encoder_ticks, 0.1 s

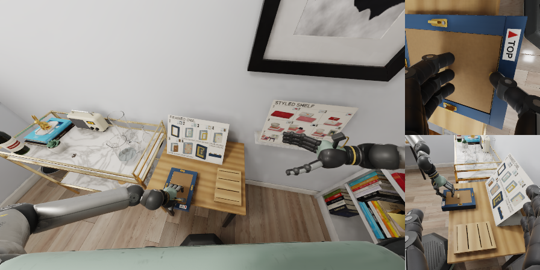R joints -36 62 45 116 -67 43 125, 399 -326 428, 30 89 -34, 95 -30 7, 126, tips 0 -75 145, 23 74 147, 0 74 147, -23 74 147. L joints 32 51 -85 113 -24 -47 96, 380 133 51, 33 -23 -92, -90 21 -38, 45, tips 0 31 145, 23 -31 147, 0 -31 147, -23 -31 147. Torso joints 907. Base. Camera 131 -4 843, 66 -2 -75, -3 -100 0
1643,2758,2561,3364,1286,2538,3469,126,0,-75,145,23,74,147,0,74,147,-23,74,147,2412,2627,1082,3336,1770,1517,3142,45,0,31,145,23,-31,147,0,-31,147,-23,-31,147,907,0,0,2048

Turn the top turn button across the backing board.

1643,2758,2562,3365,1286,2539,3469,126,0,-75,145,23,74,147,0,74,147,-23,74,147,2426,2620,1100,3323,1734,1530,3161,46,0,33,145,23,-31,147,0,-31,147,-23,-32,146,907,0,0,2048
